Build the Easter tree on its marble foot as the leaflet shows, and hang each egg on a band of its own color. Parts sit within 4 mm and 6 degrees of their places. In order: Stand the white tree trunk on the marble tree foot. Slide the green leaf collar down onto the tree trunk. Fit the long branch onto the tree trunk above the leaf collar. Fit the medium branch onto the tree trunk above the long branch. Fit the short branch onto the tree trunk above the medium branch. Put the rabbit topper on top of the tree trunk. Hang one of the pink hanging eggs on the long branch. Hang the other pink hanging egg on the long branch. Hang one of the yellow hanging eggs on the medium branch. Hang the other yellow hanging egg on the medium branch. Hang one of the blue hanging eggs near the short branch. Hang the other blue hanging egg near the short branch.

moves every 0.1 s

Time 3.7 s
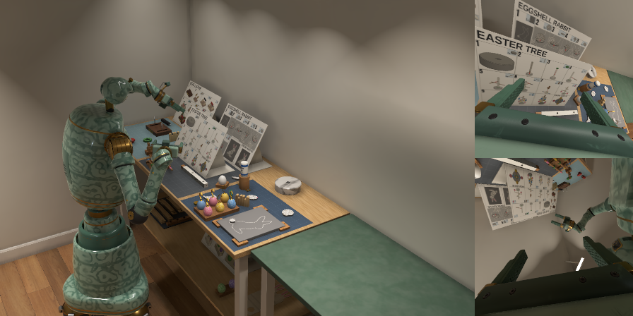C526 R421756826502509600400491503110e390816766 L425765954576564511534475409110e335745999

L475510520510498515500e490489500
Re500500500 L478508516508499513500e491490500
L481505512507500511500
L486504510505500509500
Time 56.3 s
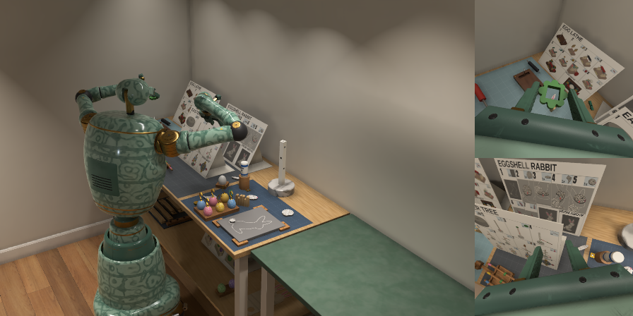C526 R475769912529580552587500451046e502742827 L377767999533554578593493465055e291746958

L506484497
L502492498
hold
hold
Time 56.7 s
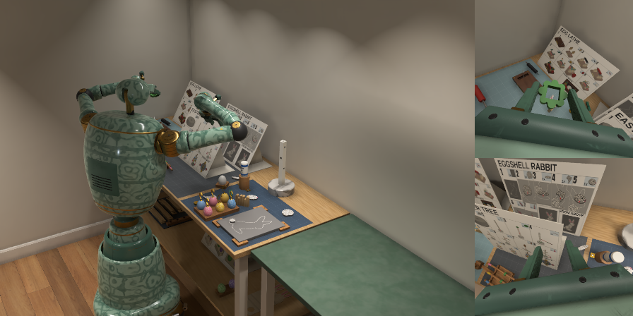C526 R475769913529580552587500451046e502742827 L378764999533554578593493465055e293745958

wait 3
L500500500
hold
hold
L499500499
hold
hold
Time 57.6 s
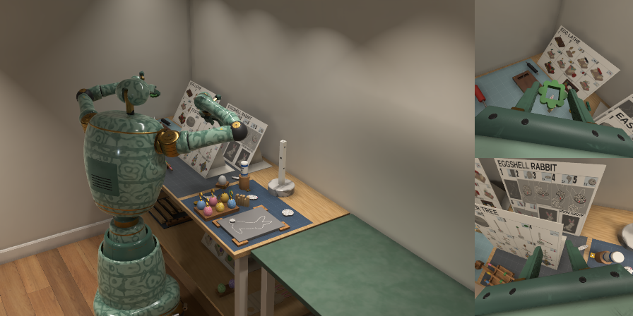C526 R475769913529580552587500451046e502742827 L378765999533554578593493465055e293745958

B499497498
B497492495
B496487491
B494481488
